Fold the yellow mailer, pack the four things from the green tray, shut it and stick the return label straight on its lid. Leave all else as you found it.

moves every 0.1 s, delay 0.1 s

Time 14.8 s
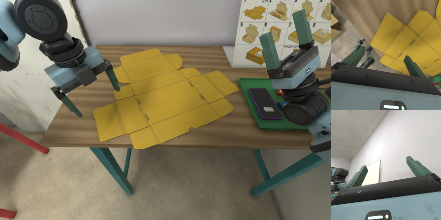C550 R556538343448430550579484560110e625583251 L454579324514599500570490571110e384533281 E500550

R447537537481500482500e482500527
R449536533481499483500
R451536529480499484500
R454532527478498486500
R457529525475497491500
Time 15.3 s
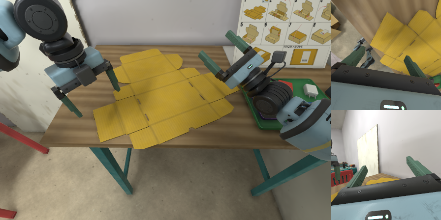C550 R530559361432471567573484566110e614583266 L454579324514599500570491571110e384533281 E500550

R459524524472498497500
R460519522467498503500e467497528
R461513521462499510500e465493529
R464509518460500513500e463492527
R465507513462500512500e462492523
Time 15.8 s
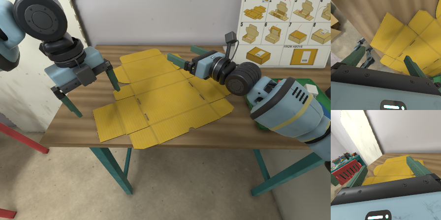C550 R508571374429510569569529567110e596580281 L454579324514599500570491571110e384533281 E500550

R470507507467499506500e466490520
R475509501474497498500e471487518
R482512497483494489500e476485515
R489512494491491483500e481483513
R495514491496488479500e485482511
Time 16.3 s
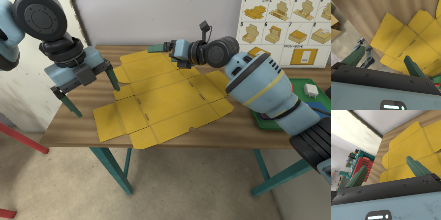C550 R495576376427543553568555549110e582573290 L454579324514599500570490571110e384533281 E500550

R501514490499485477500e488482510
R505512490502483476500e490482509
R509511490503482477500e492483507
R512508490503482478500e493483506
R513507490503482480500e494485505
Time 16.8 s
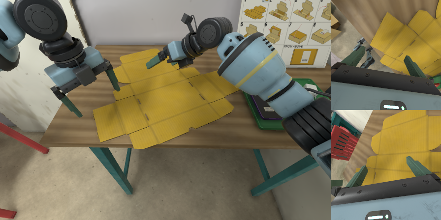C550 R497583370439572534568525569110e577564294 L454579324514599500570490571110e384533281 E500550

R514505491502483482500e495486505
R515503492502484483500e495486505
R515502491501484484500
R514500492500484486500
R514499492500485488500
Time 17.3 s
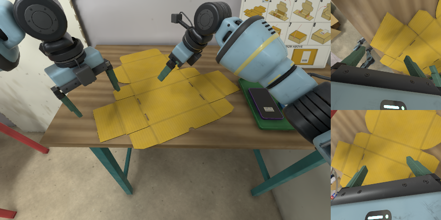C550 R505585365457588520547503588110e574557296 L454579324514599500570490571110e384533281 E500550

R514498493500486489500
R514497493499487489500
R512497493498488490500
R512497493498489491500
R512497494499490492500
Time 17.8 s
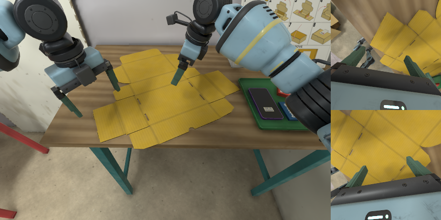C550 R512583362472595509523497597110e573551297 L454579324514599500570490571110e384533281 E500550

R510496495499491493500
R509496495498491494500
R508496495498492495500
R507497496498494496500
R506498497499495497500
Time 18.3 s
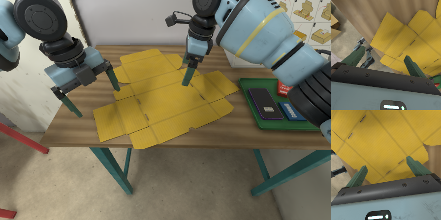C550 R517581359482598503507498600110e572547298 L454579324514599500570490571110e384533281 E500550

R504498497499496497500e497501500
R504498498499497498500
R502499499499497499500
R502499499
hold
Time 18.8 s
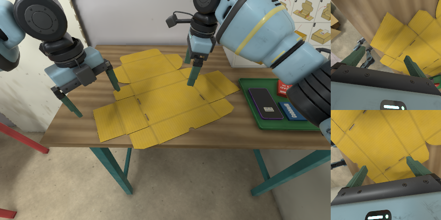C550 R519581358486599500500500600110e571547298 L454579324514599500570490571110e384533281 E500550

hold
hold
R505505503500500499484 L500505500500500500484
R511510505500500499468 L501511500500500500468
R515514507 L501515500
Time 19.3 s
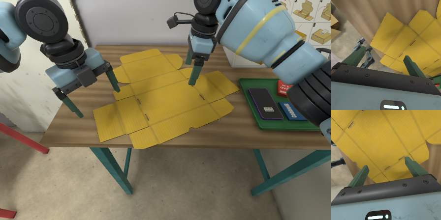C550 R521582358487599500500500600095e572547298 L454581324514599500570490571100e384534281 E500550

R517515508500500500475 L501516500500500500469
R519516508 L500516501
R520516508500500500482 L501517501501500500481
R520517508 L501518500
R519517508500501500481 L501517500500500500482
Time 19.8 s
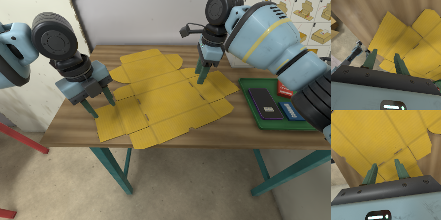C550 R532591363486599500500500600046e576552297 L455591325514599501570490571045e384539281 E500550

R518517508 L501517500
R516517507501500500482 L501517501500500500482
R514516506 L500517500e500504500
R511515505500500500485 L500516500500500499484
R508514503 L500514500
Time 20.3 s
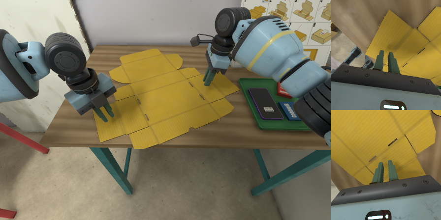C550 R540600366486599500500500600000e578555296 L455600325514599500570490571000e384542281 E500550

R504513502 L500513500500500500500
R502512501 L500512500
R501512500 L500512500
R500510500 L500510500
R499507500 L501507500
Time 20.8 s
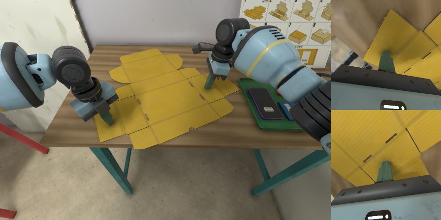C550 R541606367486599500500500600000e578558296 L455606325514599500570490571000e385545281 E500550

R499504500 L501505500
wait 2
R499506499 L500505500
R499507495 L499506499
R498508482 L494506495
R497508467e534516487 L488506490
